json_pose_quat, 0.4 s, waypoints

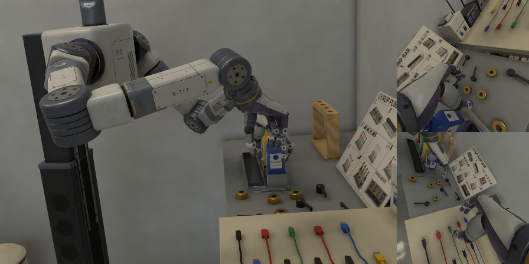R 560 -280 271, 0 1 -100, 61 79 0, 53, tips 15 13 124, 24 81 126, 7 81 125, -10 40 66, -21 39 59. L 549 16 148, 0 0 -100, -95 32 0, 63, tips 15 -7 124, 24 -86 125, 7 -86 126, -10 -40 66, -21 -39 60. Base. Camera 667 -1284 587, -24 94 -26, 97 23 -9
{"right": {"position": [0.560, -0.280, 0.271], "rotation": [0.000, -0.323, -0.946, -0.003], "gripper": 0.053, "thumb": [0.015, 0.013, 0.124], "index": [0.024, 0.081, 0.126], "middle": [0.007, 0.081, 0.125], "ring": [-0.010, 0.040, 0.066], "little": [-0.021, 0.039, 0.059]}, "left": {"position": [0.549, 0.016, 0.148], "rotation": [0.000, -0.582, 0.813, -0.001], "gripper": 0.063, "thumb": [0.015, -0.007, 0.124], "index": [0.024, -0.086, 0.125], "middle": [0.007, -0.086, 0.126], "ring": [-0.010, -0.040, 0.066], "little": [-0.021, -0.039, 0.060]}, "base": [0.000, 0.000, 0.000]}

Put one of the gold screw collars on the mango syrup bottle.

{"right": {"thumb": [0.016, 0.013, 0.124], "index": [0.024, 0.081, 0.125], "ring": [-0.010, 0.040, 0.065], "little": [-0.021, 0.039, 0.060]}, "left": {"position": [0.549, 0.017, 0.053], "rotation": [0.001, -0.582, 0.813, -0.002], "thumb": [0.015, -0.008, 0.124], "index": [0.024, -0.085, 0.125], "middle": [0.007, -0.087, 0.125]}}
